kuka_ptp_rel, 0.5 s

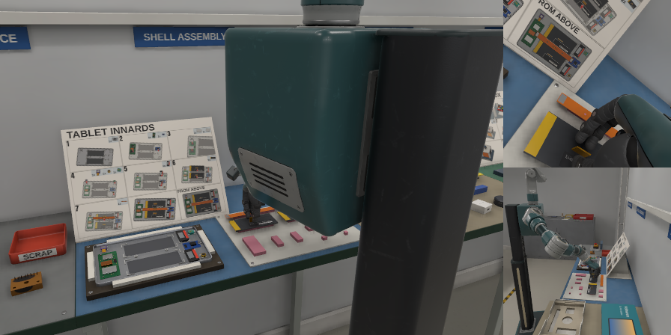R joints 55 60 -93 117 18 -68 95, 468 -210 30, 0 1 -100, 96 -28 0, 13, tips 15 32 125, 24 60 126, 6 61 126, -10 40 66, -22 39 60. Torso joints 760. Base. Camera -290 382 530, 74 -57 -35, -61 -79 0

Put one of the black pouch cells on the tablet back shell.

PTP_REL {A1 -0.10, A2 0.04, A3 -0.04, A4 -0.02, A5 -0.13, A6 0.08, A7 0.07}
GRIP(0.5)
SET_thumb({thumb_x -0.1, thumb_y 8.2, thumb_z 0.1})
SET_index({index_x 0.1, index_y -8.8, index_z 0.2})
SET_middle({middle_x 0.0, middle_y -8.9, middle_z 0.2})
